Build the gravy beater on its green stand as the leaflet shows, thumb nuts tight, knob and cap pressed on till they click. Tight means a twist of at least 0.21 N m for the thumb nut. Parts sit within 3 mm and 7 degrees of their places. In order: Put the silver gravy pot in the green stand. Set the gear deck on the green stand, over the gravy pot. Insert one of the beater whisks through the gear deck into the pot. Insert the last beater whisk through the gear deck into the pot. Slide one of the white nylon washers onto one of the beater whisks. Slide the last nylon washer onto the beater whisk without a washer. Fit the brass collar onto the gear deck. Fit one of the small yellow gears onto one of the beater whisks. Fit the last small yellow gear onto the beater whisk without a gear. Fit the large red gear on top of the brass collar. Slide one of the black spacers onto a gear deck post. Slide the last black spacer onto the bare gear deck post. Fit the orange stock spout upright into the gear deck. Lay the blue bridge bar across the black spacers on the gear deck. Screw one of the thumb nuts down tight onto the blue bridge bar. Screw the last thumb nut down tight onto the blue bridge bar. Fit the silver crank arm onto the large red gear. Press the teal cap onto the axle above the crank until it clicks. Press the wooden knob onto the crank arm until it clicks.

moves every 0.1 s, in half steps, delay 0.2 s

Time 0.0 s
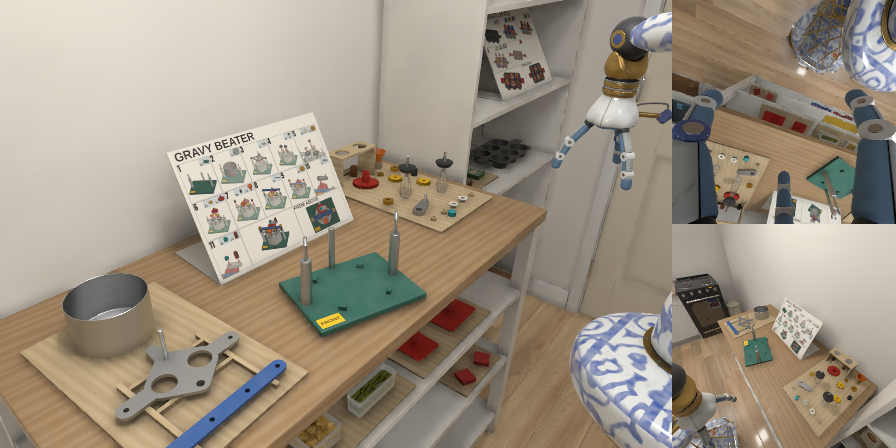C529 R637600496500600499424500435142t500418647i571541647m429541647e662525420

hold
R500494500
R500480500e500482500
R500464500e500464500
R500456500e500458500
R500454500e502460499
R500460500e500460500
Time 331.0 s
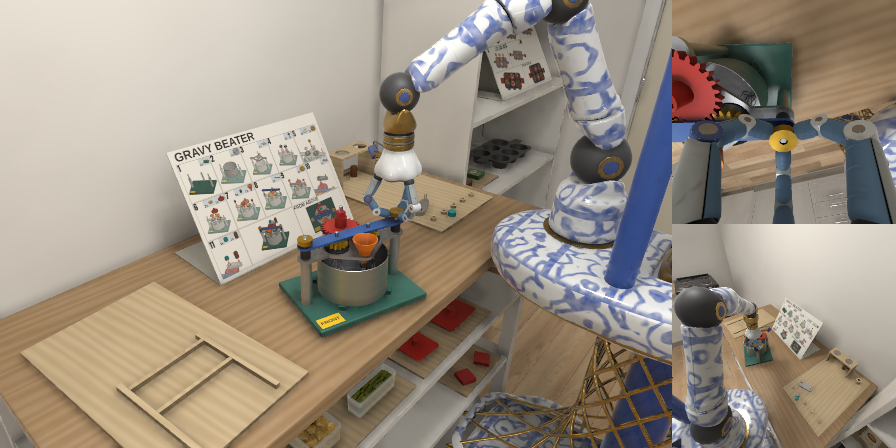C529 R533623485504600497600496494024t500479632i518509632m484509632e600519498

R498502501500608500500i492496496m508496496
R498502501500608500500t500506496i490495494m509496495
R498500501500606500500t500506496
R498500501500608500500m509495495
R498500501500608500500t500506497
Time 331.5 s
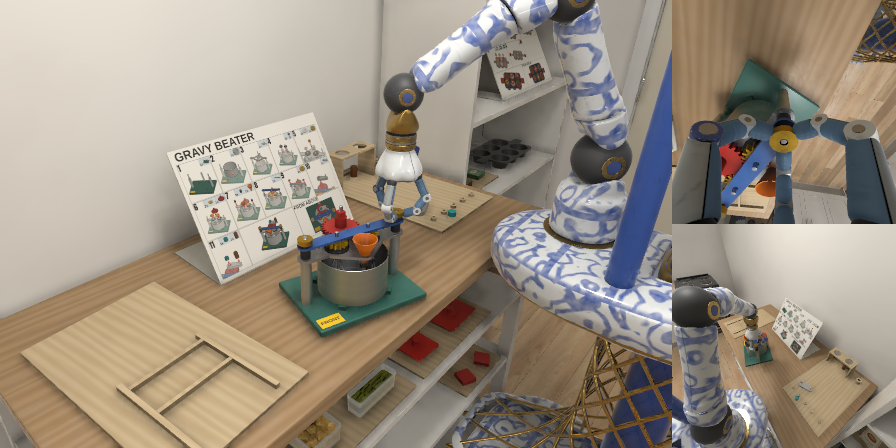C529 R533623485499600496548496412023t500479631i518509631m484509632e602518496

R499500503500606500500e505498479
R499500503500608500500
R499500503500608500500
R499500503500608500500
R501500502500608500500
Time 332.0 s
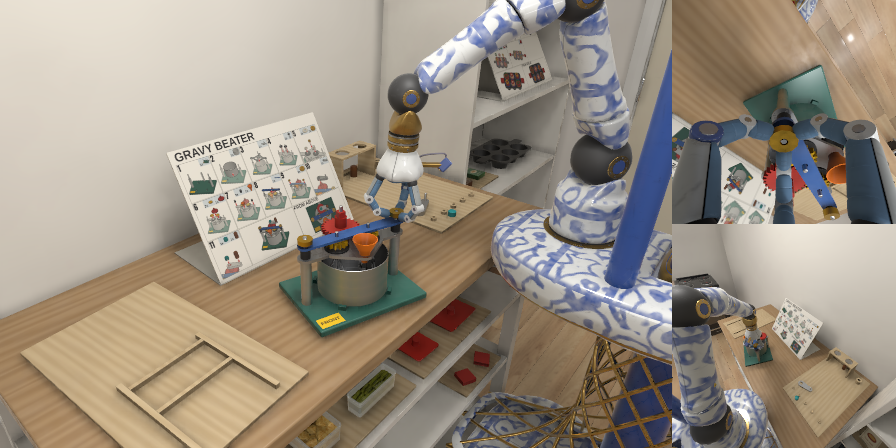C529 R532623486496600499449497414023t500479631i518509631m484509632e604518491

R501500502500610500500
R501500502500610500500
R501500502500608500500e496506475
R501500502499608498500
R503500501500610500500
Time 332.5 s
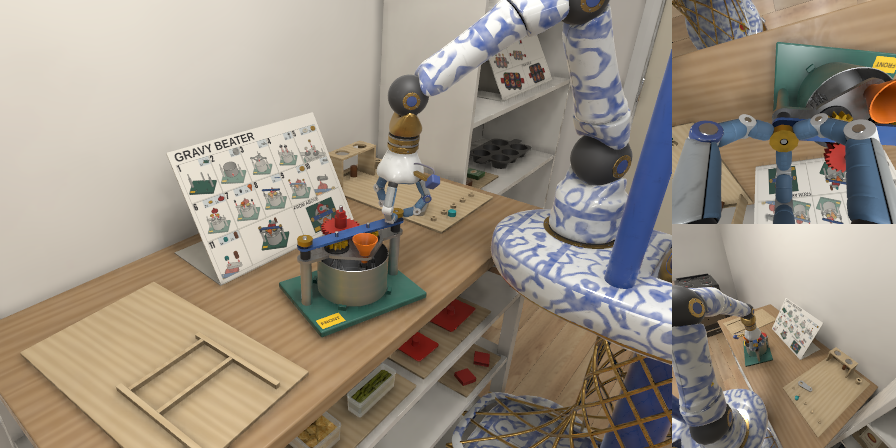C529 R533623486497600503400497501023t500479631i518508631m485509632e604518487

R503502501500606500500
R503500501500608500500
R502500499500608500500
R502502499500608500500i489496494m507494495e495510473
R502500499500608500500
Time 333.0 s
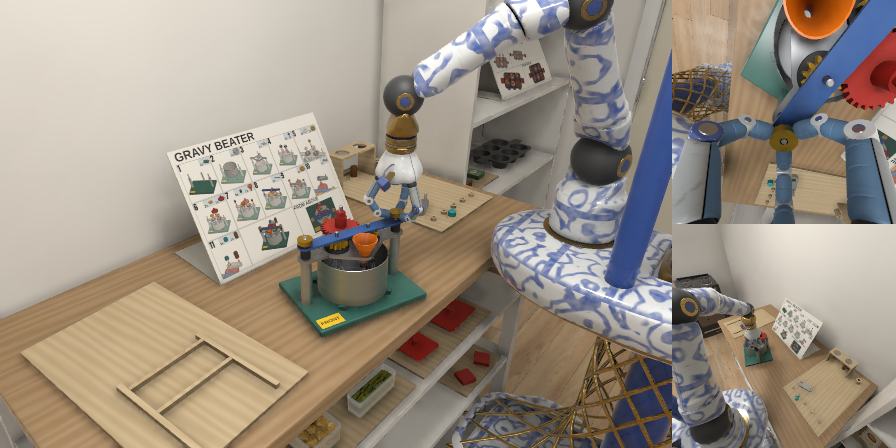C529 R533623486502600504451497587023t500479632i518508631m485509632e603520481

R502500499500606500500
R502502499500606500500
R502502499500608500500
R500500500502606499500
R500500500502600499500e498512471
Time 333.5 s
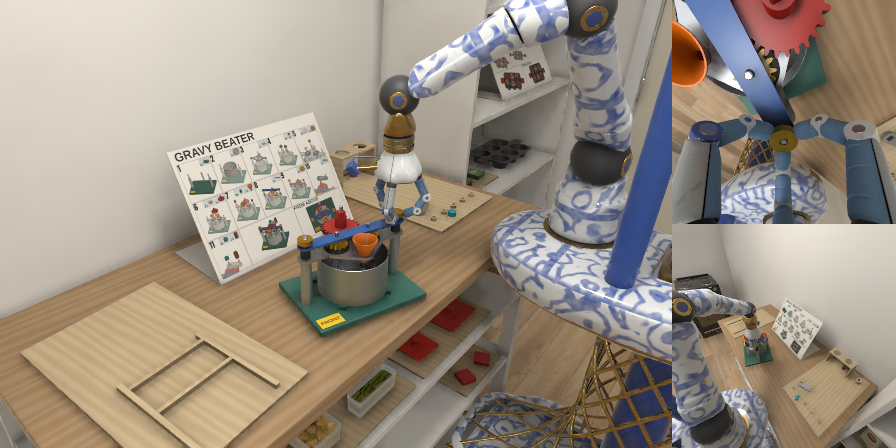C529 R533623486505600501550497586023t500479632i518509631m484508632e602522475

R500502500500562500500
hold
R500500500500502500500t500505497i492497496m507497497
Rt500506497i491496495m508497496
Rt500507496i490496494m509496495
